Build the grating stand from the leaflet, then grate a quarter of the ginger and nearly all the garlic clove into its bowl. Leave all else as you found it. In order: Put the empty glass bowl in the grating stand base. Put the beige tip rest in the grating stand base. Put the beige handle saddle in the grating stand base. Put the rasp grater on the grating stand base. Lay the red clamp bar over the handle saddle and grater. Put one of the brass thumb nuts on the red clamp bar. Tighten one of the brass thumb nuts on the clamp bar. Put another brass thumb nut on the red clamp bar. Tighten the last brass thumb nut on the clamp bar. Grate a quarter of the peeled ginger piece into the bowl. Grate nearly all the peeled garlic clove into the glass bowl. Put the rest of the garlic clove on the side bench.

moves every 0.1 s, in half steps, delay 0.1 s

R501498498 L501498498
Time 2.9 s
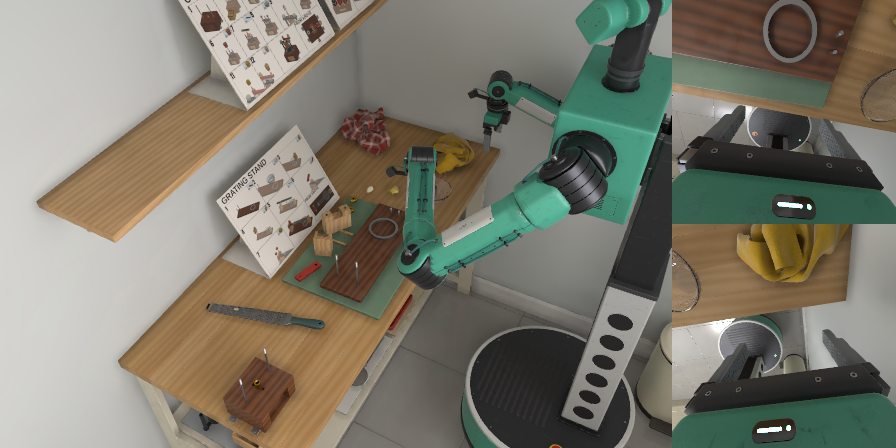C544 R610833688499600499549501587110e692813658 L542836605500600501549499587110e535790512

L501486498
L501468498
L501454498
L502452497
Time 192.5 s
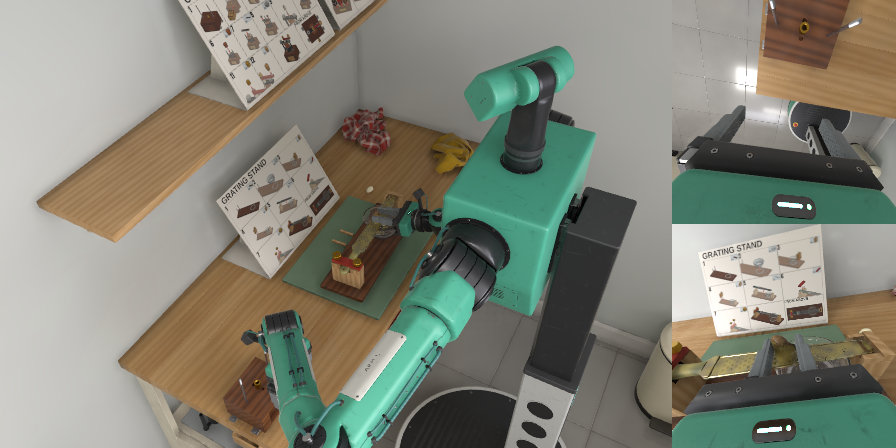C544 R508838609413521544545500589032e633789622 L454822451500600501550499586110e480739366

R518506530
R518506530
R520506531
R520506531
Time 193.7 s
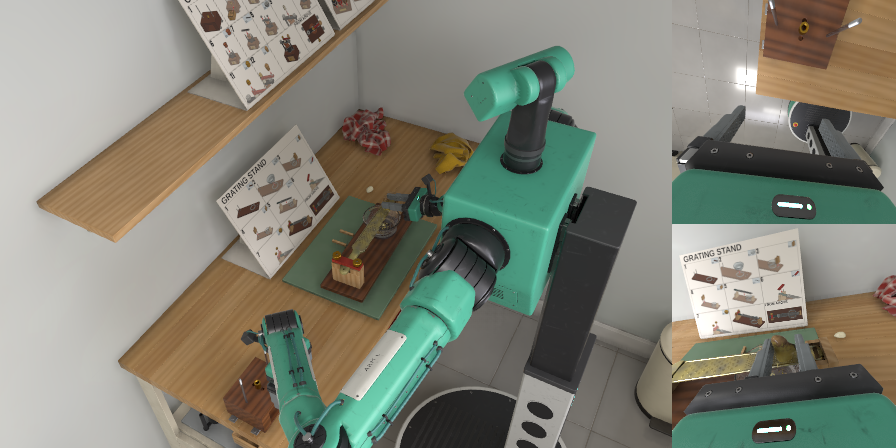C544 R516838625413522545546500589032e640779628 L454822451500600501550499586110e480739366

R470492441
R462498423
R465502426
R480508453e475534482
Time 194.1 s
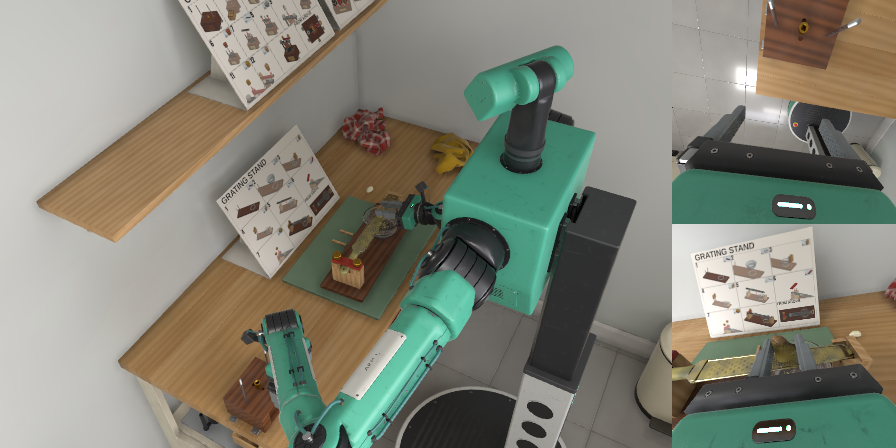C544 R510837613413522545546500589032e636785625 L454822451500600501550499586110e480739366

R495514484
R508510511
R515508524
R518508530
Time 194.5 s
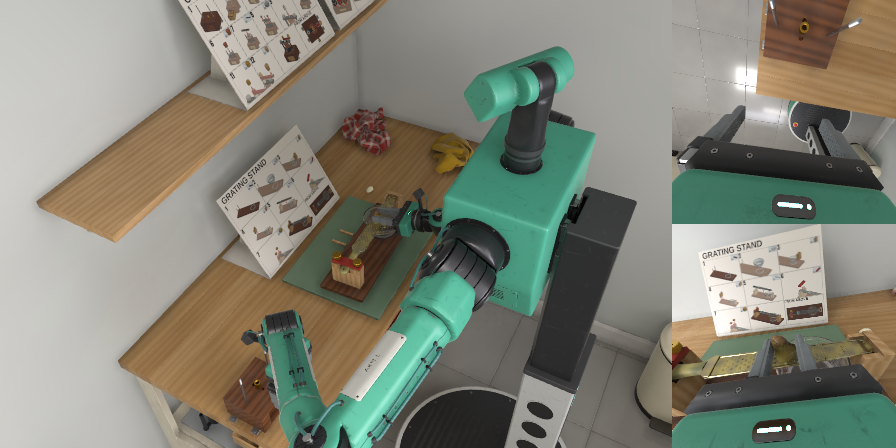C544 R508838610413521544545500589032e633789622 L454822451500600501550499586110e480739366

R517508532
R519508533
R519508533
R520508531
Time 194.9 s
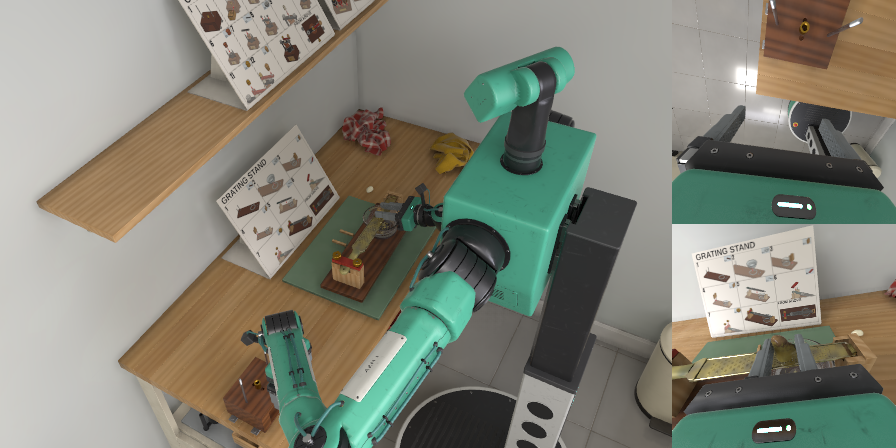C544 R511838615413521544545500589032e635786624 L454822451500600501550499586110e480739366

R521508529
R520508531
R520506531
R520506531
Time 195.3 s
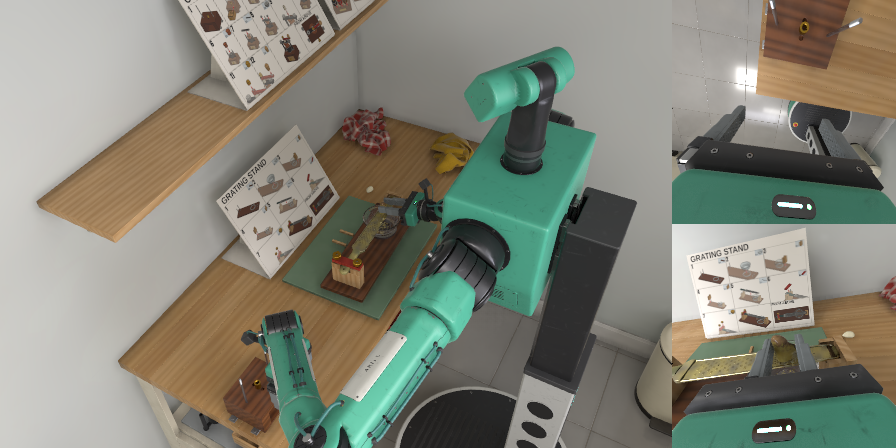C544 R513838621413521544545500589032e638783626 L454822451500600501550499586110e480739366

R519506528e505478512
R514498521
R506490506
R487488473
